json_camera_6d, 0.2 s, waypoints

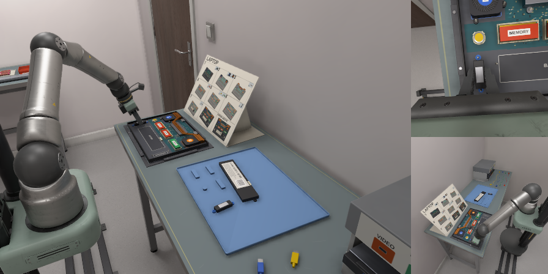R -307 -75 1433, 35 73 58, 43 42 -80, 19. Base. Camera 648, -5 -87 -49
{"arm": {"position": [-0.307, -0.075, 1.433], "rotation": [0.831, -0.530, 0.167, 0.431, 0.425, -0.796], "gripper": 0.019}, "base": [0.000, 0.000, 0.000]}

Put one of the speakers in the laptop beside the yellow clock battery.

{"arm": {"position": [-0.307, -0.075, 1.433], "rotation": [0.832, -0.529, 0.167, 0.430, 0.426, -0.796], "gripper": 0.034}, "base": [0.000, 0.000, 0.000]}
